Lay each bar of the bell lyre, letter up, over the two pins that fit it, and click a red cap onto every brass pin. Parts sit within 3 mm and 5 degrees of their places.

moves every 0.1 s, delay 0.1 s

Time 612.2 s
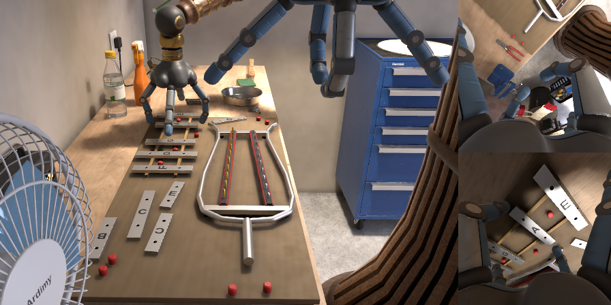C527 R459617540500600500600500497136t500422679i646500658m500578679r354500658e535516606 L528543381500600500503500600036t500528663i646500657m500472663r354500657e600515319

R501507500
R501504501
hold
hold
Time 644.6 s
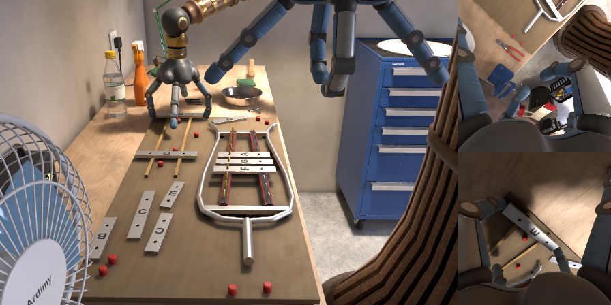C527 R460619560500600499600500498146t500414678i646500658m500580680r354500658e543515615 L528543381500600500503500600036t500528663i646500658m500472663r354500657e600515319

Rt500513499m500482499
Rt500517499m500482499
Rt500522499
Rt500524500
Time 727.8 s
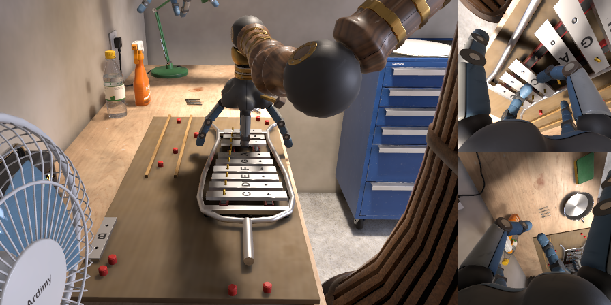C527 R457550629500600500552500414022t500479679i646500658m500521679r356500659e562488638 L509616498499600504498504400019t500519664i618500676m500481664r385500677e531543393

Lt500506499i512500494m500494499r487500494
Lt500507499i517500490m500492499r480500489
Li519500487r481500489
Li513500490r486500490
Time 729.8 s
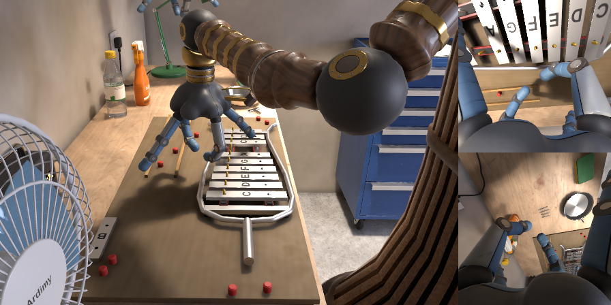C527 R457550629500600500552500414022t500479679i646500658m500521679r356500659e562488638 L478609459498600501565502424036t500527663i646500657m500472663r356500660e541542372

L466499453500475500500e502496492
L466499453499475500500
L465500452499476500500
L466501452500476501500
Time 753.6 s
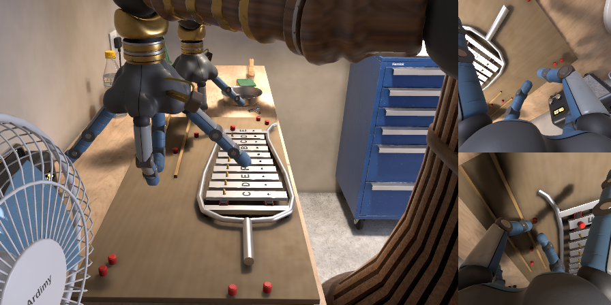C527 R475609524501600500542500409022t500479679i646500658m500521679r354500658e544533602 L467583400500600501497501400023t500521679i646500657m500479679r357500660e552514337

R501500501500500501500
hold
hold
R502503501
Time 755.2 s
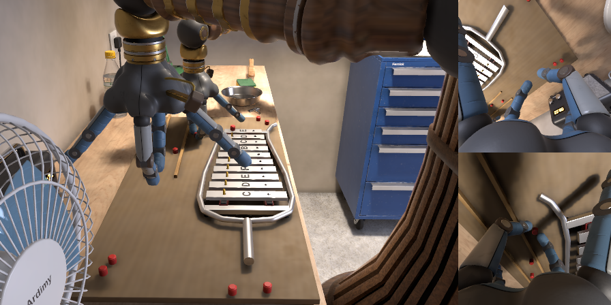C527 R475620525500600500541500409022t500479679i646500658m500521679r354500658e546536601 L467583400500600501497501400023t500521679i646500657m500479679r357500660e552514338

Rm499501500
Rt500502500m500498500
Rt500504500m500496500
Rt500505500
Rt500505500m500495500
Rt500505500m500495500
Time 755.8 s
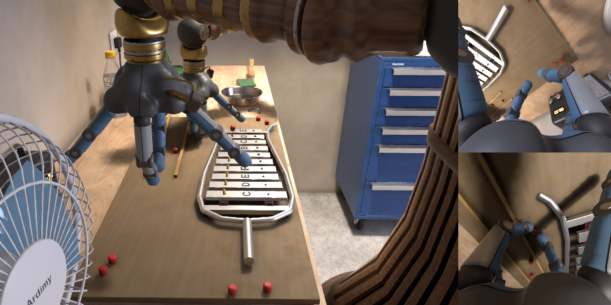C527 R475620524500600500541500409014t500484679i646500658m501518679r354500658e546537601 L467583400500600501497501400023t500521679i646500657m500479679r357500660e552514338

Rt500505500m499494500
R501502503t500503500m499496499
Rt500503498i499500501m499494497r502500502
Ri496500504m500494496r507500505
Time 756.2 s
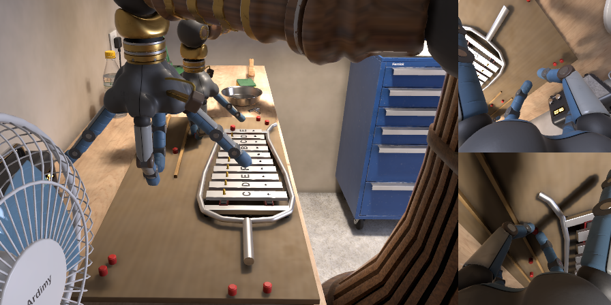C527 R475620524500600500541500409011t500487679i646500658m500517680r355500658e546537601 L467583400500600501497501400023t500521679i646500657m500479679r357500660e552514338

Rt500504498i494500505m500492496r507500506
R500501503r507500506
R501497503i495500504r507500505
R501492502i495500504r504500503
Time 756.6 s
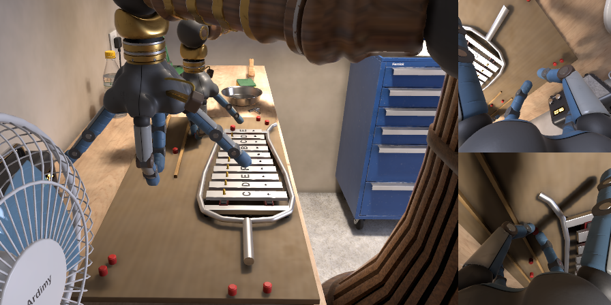C527 R475620525500600500541500409010t500487679i640500663m500516679r364500666e546536601 L467583400500600501497501400023t500521679i646500657m500479679r357500660e552514338

R503484500
R506477497500499501500i497500502m500493497r502500501
R515475492500496500500
R523476486500493500500
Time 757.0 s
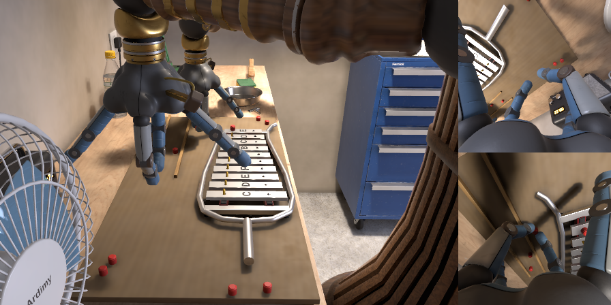C527 R478611523499600500543500410010t500487679i635500667m500516680r367500668e546534603 L467583400500600501497501400023t500521679i646500657m500479679r357500660e552514338

R531481480500491500500i498500501r501500501
R535487477500490499500e496497498
R534494479501490499500i497500502
R530498481500491499500
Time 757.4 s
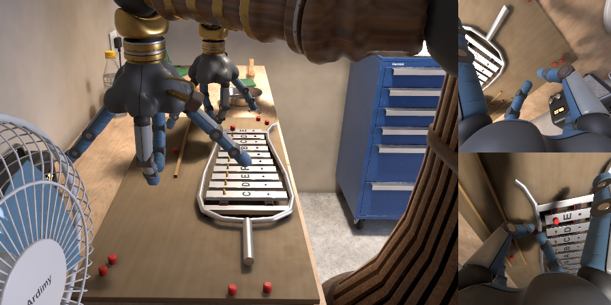C527 R492605514499600501556501417010t500487680i632500668m500516680r368500669e545533603 L467583400500600501497501400023t500521679i646500657m500479679r357500660e552514338

R526501484500493499500
R520503489500495500500
R513505493500497500500
R508505496499498499500
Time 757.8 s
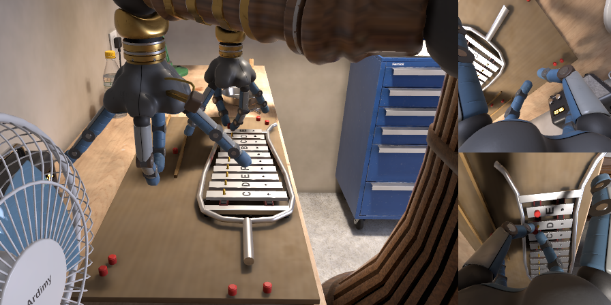C527 R500607508499600501562501422010t500487680i631500669m500516680r368500669e546535602 L467583400500600501497501400023t500521679i646500657m500479679r357500660e552514338

hold
hold
hold
hold
hold
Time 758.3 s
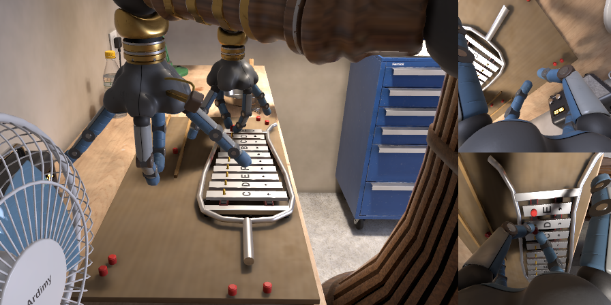C527 R501608507500600500563500422010t500487680i631500669m500516680r368500669e546536602 L467583400500600501497501400023t500521679i646500657m500479679r357500660e552514338

R501500502
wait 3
R501498501
R500497502501499500500
R500500502
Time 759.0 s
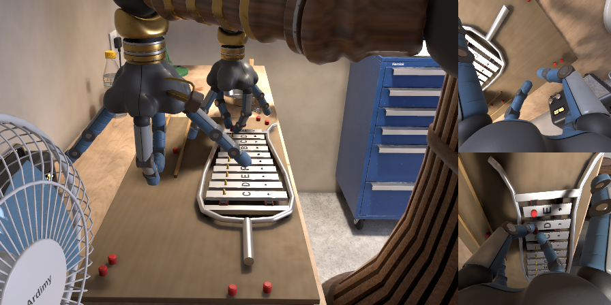C527 R501607508500600500563500422010t500487680i631500669m500516680r368500669e546535602 L467583400500600501497501400023t500521679i646500657m500479679r357500660e552514338

R501503502
R501504501
R501504501
R501505501
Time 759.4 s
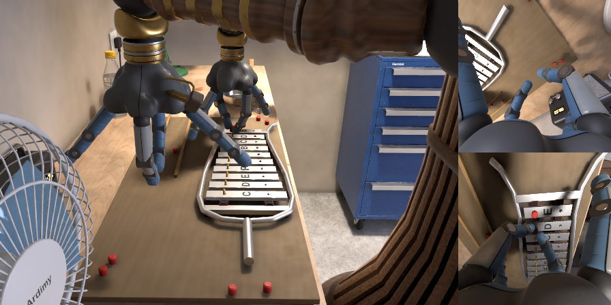C527 R501609508500600501564501423010t500487680i631500669m500516680r368500669e546536601 L467583400500600501497501400023t500521679i646500657m500479679r357500660e552514338

R501505501
Rt500505497m501494497
hold
hold
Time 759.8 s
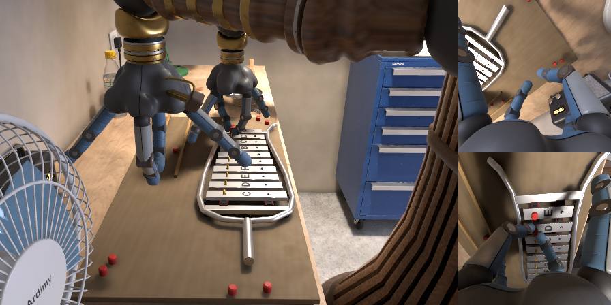C527 R501610508500600501564501423008t500487679i631500669m501515679r368500669e546536601 L467583400500600501497501400023t500521679i646500657m500479679r357500660e552514338

hold
R502497501
R502494501
R501493501
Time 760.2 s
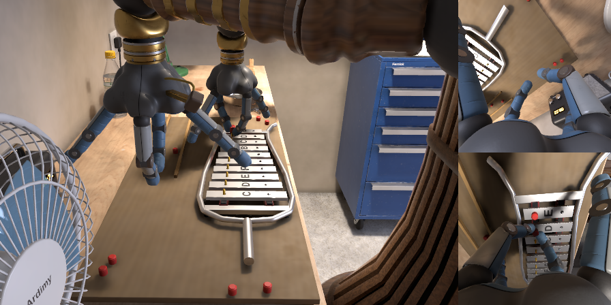C527 R501610508500600501564501423008t500487679i631500669m502516679r368500669e546536602 L467583400500600501497501400023t500521679i646500657m500479679r357500660e552514338

R501494501
hold
hold
Rm499494497
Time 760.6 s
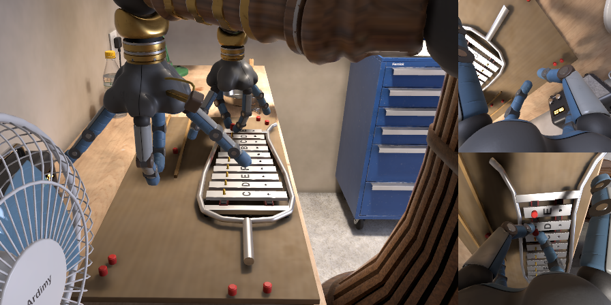C527 R501608508500600501564501423008t500487679i631500669m502516679r368500669e546535602 L467583400500600501497501400023t500521679i646500657m500479679r357500660e552514338

hold
hold
R500500501499500501500
R500502501
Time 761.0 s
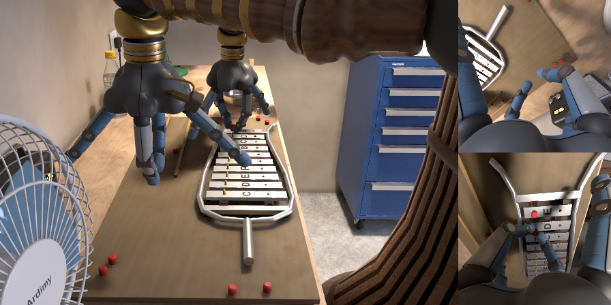C527 R501608508500600501564501423008t500487679i631500669m501516679r368500669e546535602 L467583400500600501497501400023t500521679i646500657m500479679r357500660e552514338

R501503500
R501504500
R501504501
R501505501
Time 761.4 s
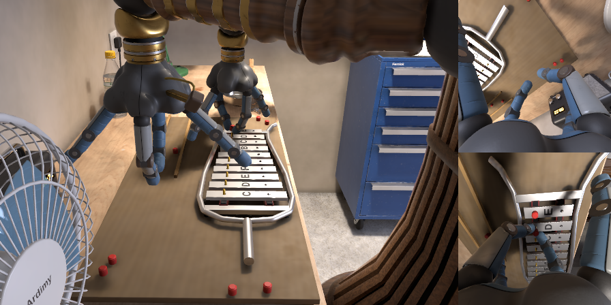C527 R501610508499600500564501423008t500487679i631500669m501516679r368500669e547536602 L467583400500600501497501400023t500521679i646500657m500479679r357500660e552514338

R501505501
R501504501
hold
hold
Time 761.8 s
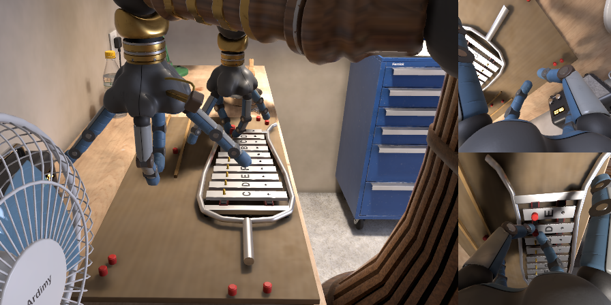C527 R501612508499600500564501423008t500488679i631500669m501516679r368500669e547537602 L467583400500600501497501400023t500521679i646500657m500479679r357500660e552514338

hold
Rt500503499m499495498
Rt500501499m500498499
Rt500499500m500501500
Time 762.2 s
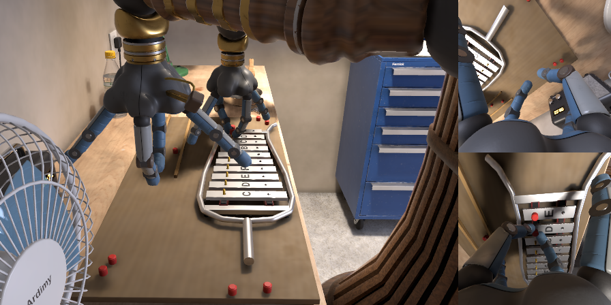C527 R501612508499600500564501423009t500488679i631500669m501516680r368500669e547537602 L467583400500600501497501400023t500521679i646500657m500479679r357500660e552514338

Rt500499500m500501500
Rt500498500m500502500
Rt500497500m500503500
Rt500493500i503500498m500506500r497500498
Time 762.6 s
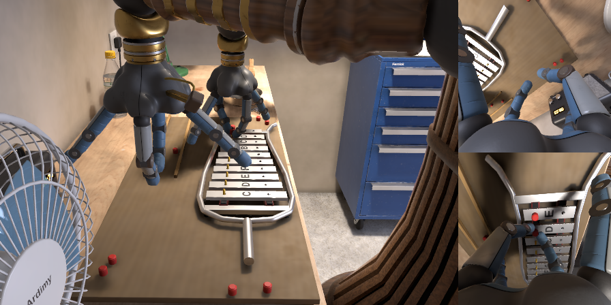C527 R501612508499600500564501423013t500486679i631500669m501518679r368500669e547537602 L467583400500600501497501400023t500521679i646500657m500479679r357500660e552514338

Ri508500494m499506500r492500494
Ri511500492m499505500r489500492
Ri510500492r490500492
R501499500i507500494m500501500
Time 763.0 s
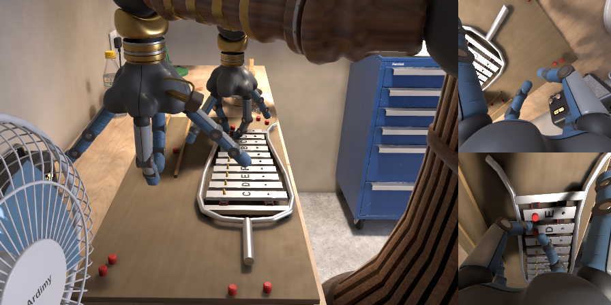C527 R500612508499600500564501423024t500479679i640500662m500523679r359500662e547537602 L467583400500600501497501400023t500521679i646500657m500479679r357500660e552514338

R501493500m500499500r497500497
R502487502m500497500r498500498
R508482511500494500500i501500499
R515482521500487500500
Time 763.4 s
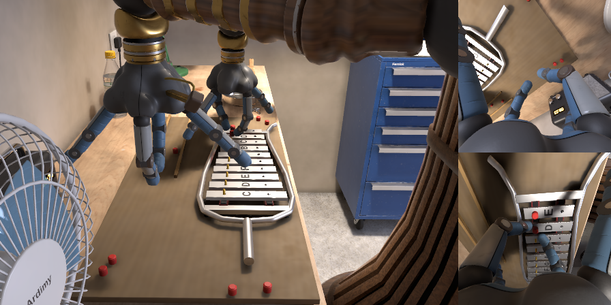C527 R501608508499600500564501424024t500479679i645500658m500522679r355500658e547535604 L467583400500600501497501400023t500521679i646500657m500479679r357500660e552514338

R523486534500479499500
R529491543500472499500
R533496548500469499500
R535500550500468499500
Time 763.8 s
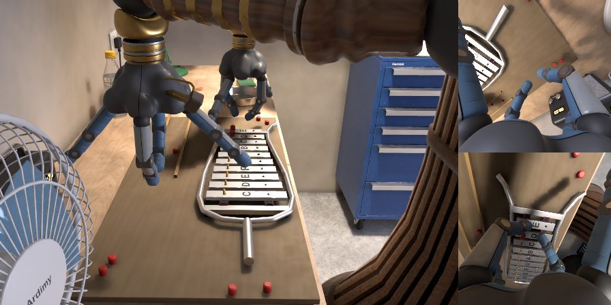C527 R511603523499600500587501451022t500479679i645500658m500521679r355500658e556524621 L467583400500600501497501400023t500521679i646500657m500479679r357500660e552514338

R533503547500470499500
R529506541500473499500
R523509532500479499500
R517511525501484499500
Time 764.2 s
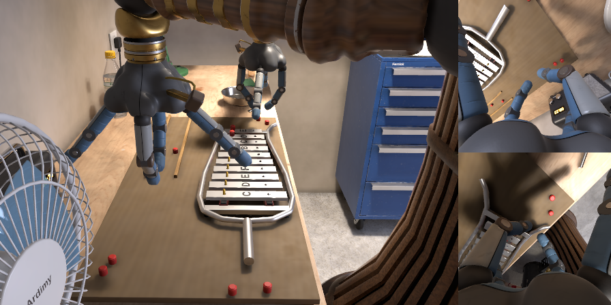C527 R525605542499600499600501492022t500479679i645500658m500521679r355500658e569511636 L467583400500600501497501400023t500521679i646500657m500479679r357500660e552514338

R511511515501490499500
R506510508500495500500
R503506503
hold
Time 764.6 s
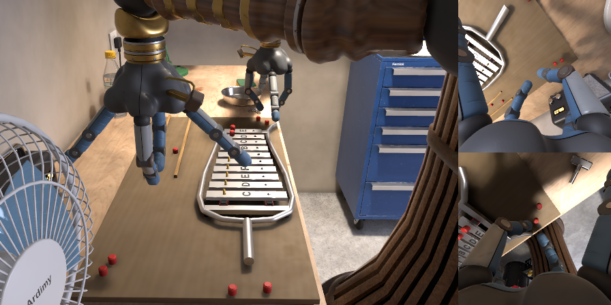C527 R529610548500600500600500506022t500479679i645500658m500521679r355500658e573509638 L467583400500600500497500400023t500521679i646500657m500479679r357500660e552514338

hold
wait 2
R501500499
hold
hold
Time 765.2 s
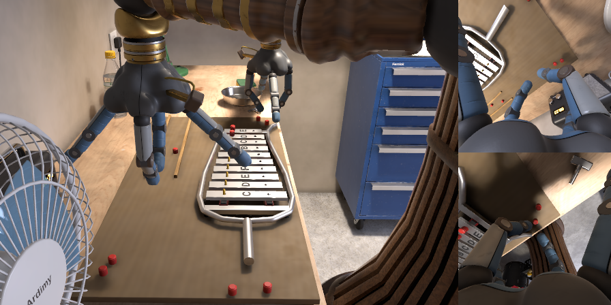C527 R529610548500600500600500505022t500479679i645500658m500521679r355500658e572509638 L467583400500600500497500400023t500521679i646500657m500479679r357500660e552514338

hold
R501503500
R501507501
R501511502501500500500
R500514502
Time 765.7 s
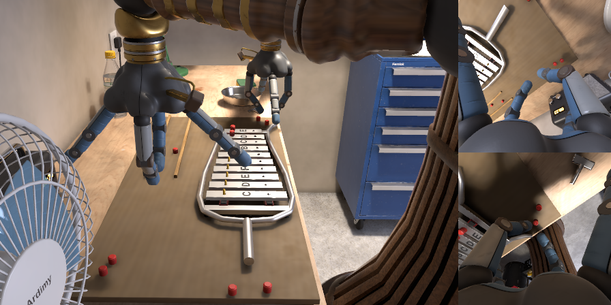C527 R529612548500600500600500505022t500479679i645500658m500521679r355500658e572511638 L467583400500600500497500400023t500521679i646500657m500479679r357500660e552514338

R500515501
R501514501
R502511500
R501508500500500500500
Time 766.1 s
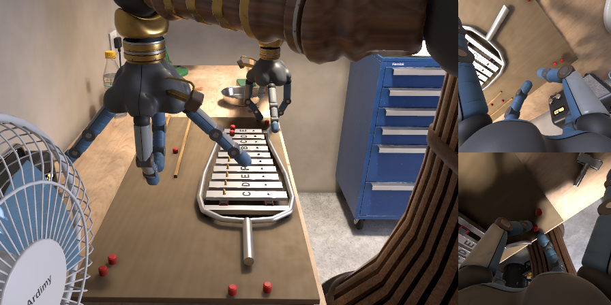C527 R529619549500600501600500505022t500479679i645500658m500521679r355500658e572514636 L467583400500600500497500400023t500521679i646500657m500479679r357500660e552514338

R501505500
R501502500
R501501500
hold
Rt500499500
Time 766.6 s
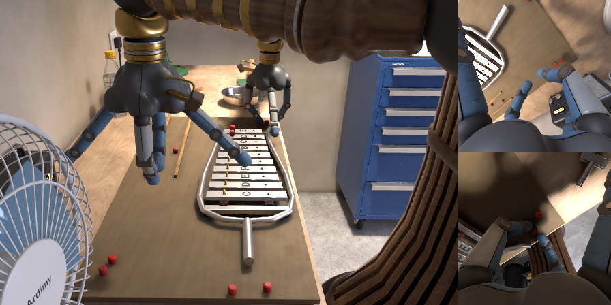C527 R529620549500600501600500505022t500479679i645500658m500521679r355500658e572514636 L467583400500600500497500400023t500521679i646500657m500479679r357500660e552514338

hold
Rt500503500m500497500
Rt500504500m500495500
Rt500505500
Rt500505500m500494500
Rt500505500m499493499
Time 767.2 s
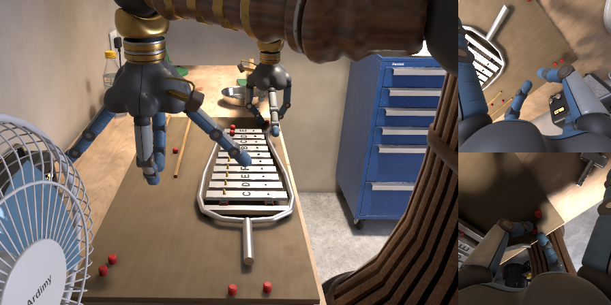C527 R529620548501600501600499505016t500483679i645500658m501519680r355500658e572514636 L467583400500600501497500400023t500521679i646500657m500479679r357500660e552514338

Rt500505500m499493499
Rt500501500m499494499
Rt500503498i498500502m499492496r502500502
Ri495500504r506500505
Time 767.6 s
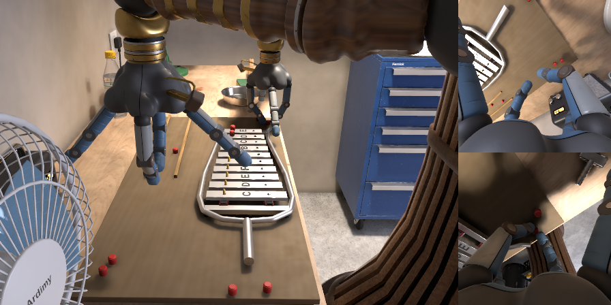C527 R530620548501600501600499506011t500486680i645500658m501517681r355500658e572514636 L467583400500600501497501400023t500521679i646500657m500479679r357500660e551514338

Rt500505498i493500505m499491495r508500506
R499500500i493500506r508500506
R499496500t500504498r507500505
R500491500i495500504m500492497r505500504
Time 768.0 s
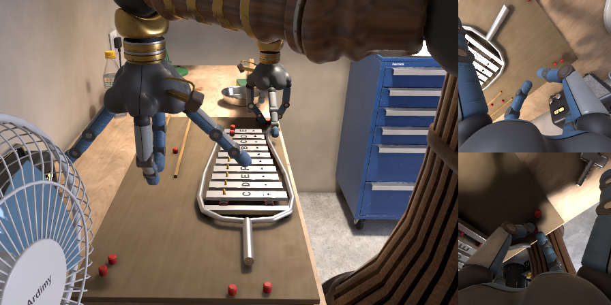C527 R529620548501600501600499505010t500487679i638500664m500516680r363500665e572514636 L467583400500600500497500400023t500521679i646500657m500479679r357500660e552514338

R500483496i494500504m501492497r504500503
R497477491
R491477481
R484479470
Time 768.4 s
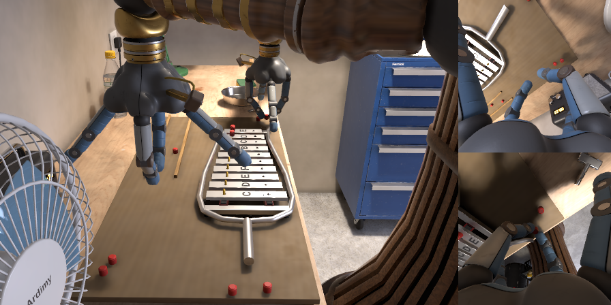C527 R527612546500600501600500505009t500487679i633500668m500516680r368500668e567511635 L467583400500600500497500400023t500521679i646500657m500479679r357500660e552514338

R480484463
R478488458e462511469
R477491456e463513465
R477493456
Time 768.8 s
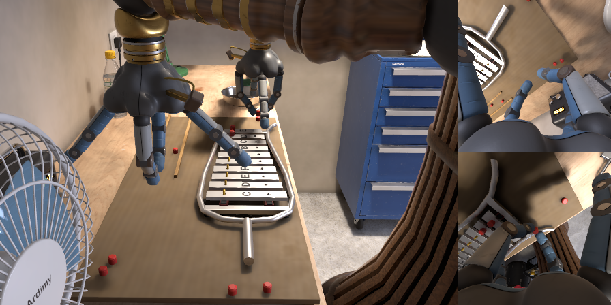C527 R518606529501600501600499505009t500486679i632500668m501516680r368500668e551515622 L467583400500600500497500400023t500521679i646500657m500479679r357500660e552514338

R477496457
R478498458
R480500462
R482502467
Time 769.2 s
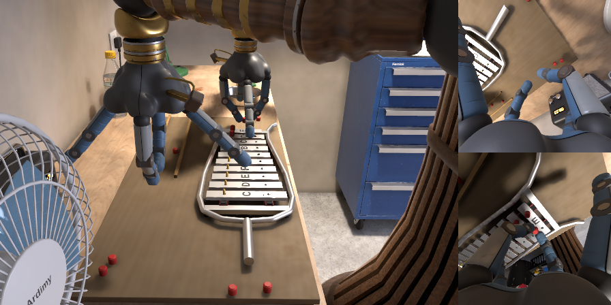C527 R507604510501600501600499505009t500486679i632500668m501516680r368500668e537518606 L467583400500600500497500400023t500521679i646500657m500479679r357500660e552514338

R486503473
R489504479
R493505487
R497505494
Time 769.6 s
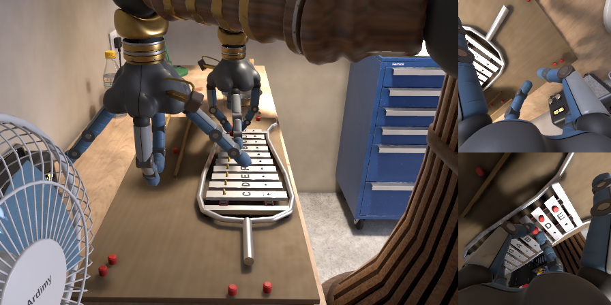C527 R501606499501600501600499505009t500486679i632500668m501516680r368500668e531520596 L467583400500600501497501400023t500521679i646500657m500479679r357500660e552514338

R499503498
hold
R501499501
hold
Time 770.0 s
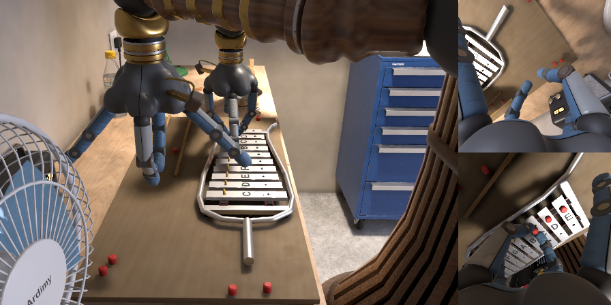C527 R500608498500600501600500505009t500486679i632500668m501516680r368500668e531521595 L467583400500600501497501400023t500521679i646500657m500479679r357500660e552514338

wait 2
R501499502
hold
R502499502
hold
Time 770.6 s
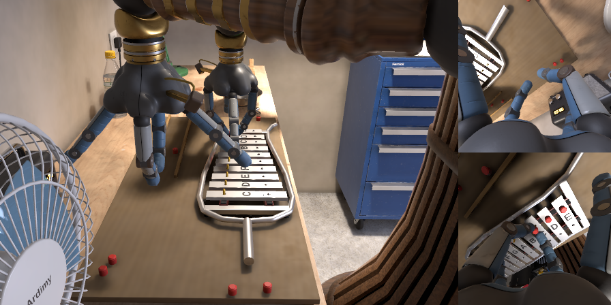C527 R500607498500600501600500505009t500486679i632500668m501516680r368500668e531520596 L467583400500600501497501400023t500521679i646500657m500479679r357500660e552514338

hold
hold
R500500501
R500501501499500501500
R501502501
